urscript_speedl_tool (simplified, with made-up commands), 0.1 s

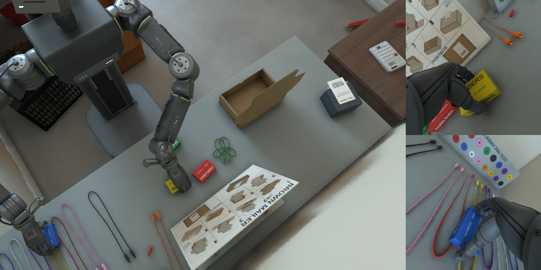R -559 1137 -1, 2 100 -5, 43 -5 -90, 81, tips 12 -15 101, 18 94 102, 3 97 102, -10 96 99, -23 90 84. L -88 1140 202, 3 100 -4, -56 5 83, 68, tips 13 0 106, 18 -80 106, 3 -81 105, -11 -80 102, -23 -83 88. Base. Camera 1939, 1 94 33, 100 -1 0

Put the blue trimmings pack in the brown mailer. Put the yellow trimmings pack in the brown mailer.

right: speedl(in_tool([0.000, 0.000, 0.000, 0.00, 0.00, 0.00]), a=5)
right: rq_move(0)
right: set_thumb([0.000, 0.058, 0.009])
right: set_index([0.000, -0.034, 0.009])
right: set_middle([0.000, -0.033, 0.010])
right: set_ring([0.000, 0.000, 0.000])
right: set_little([0.000, 0.000, 0.000])
left: speedl(in_tool([0.000, 0.000, 0.000, 0.00, 0.00, 0.00]), a=5)
left: rq_move(39)
left: set_thumb([0.000, 0.000, 0.000])
left: set_index([0.000, -0.028, -0.002])
left: set_middle([0.000, -0.023, 0.000])
left: set_ring([0.000, 0.000, 0.000])
left: set_little([0.002, 0.028, 0.022])
set_base([0.000, 0.000, 0.00])
